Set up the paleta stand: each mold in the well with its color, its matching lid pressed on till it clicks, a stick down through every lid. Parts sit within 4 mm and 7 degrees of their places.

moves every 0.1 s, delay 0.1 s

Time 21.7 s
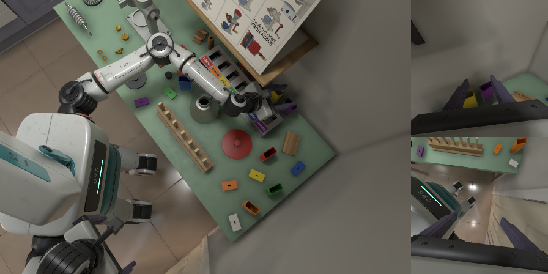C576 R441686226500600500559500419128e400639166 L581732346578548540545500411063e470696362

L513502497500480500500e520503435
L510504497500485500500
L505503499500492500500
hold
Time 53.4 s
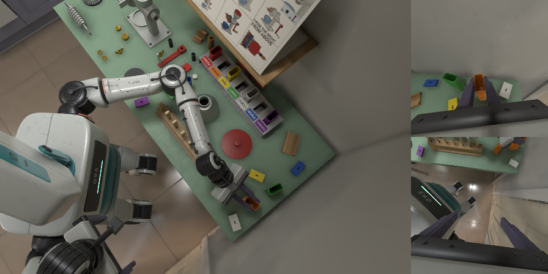C576 R441686226500600500559500419128e400639166 L543742250562564455441501419026e474703350

L493486556500485500500e487491534
L493487557500483500500e486490533
L492487557500482501500e486492529
L492487557500482501500e486492525
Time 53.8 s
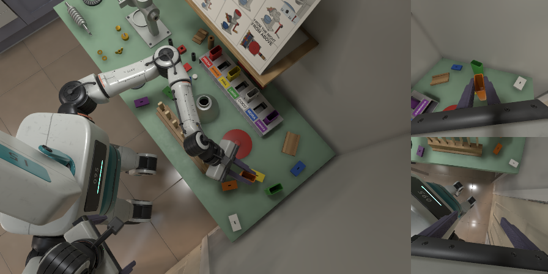C576 R441686226500600500559500419128e400639166 L540736274571564470461500408026e469700365

L493486558500482500500e485492524
L492486558501481500500e485491522
L491487558501481500500
L491487558500481501500
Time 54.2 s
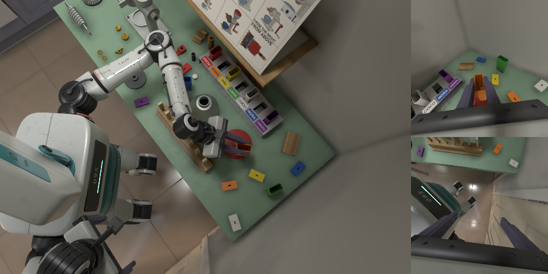C576 R441686226500600500559500419128e400639167 L536729302577564492490500400026e460696379

L491487558500482501500
L491488558500483500500e481495520
L491488557500484500500e479495521
L491489557501485501500e478495520
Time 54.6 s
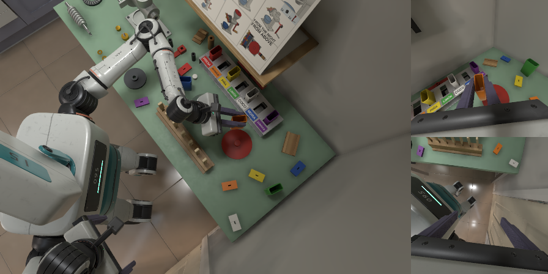C576 R441686226500600500559500419128e400639167 L533724324576564510513499401026e454695386

L490490557501486501500
L490491557500487500500
L490491557500487500500
L491494557500487500500
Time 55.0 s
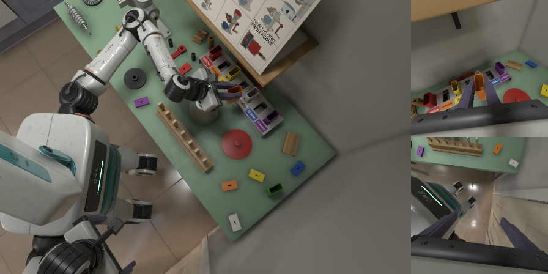C576 R441686226500600500559500419128e400639167 L528720349572565525534500406026e444694395

L492496557500487500500
L492502557501488500500e474503514
L492508555501488500500e474503513
L494520546501490499500
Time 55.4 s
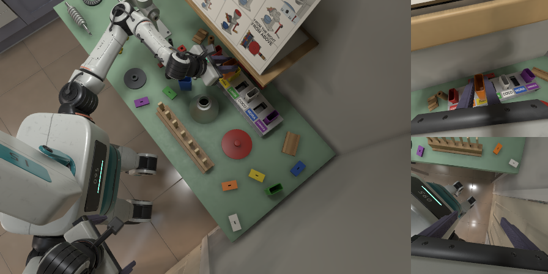C576 R441686226500600500559500419128e400639166 L524719377565565540553500415026e430696403

L497529534500493499500
L498529519500496500500
L499522507
L500512501
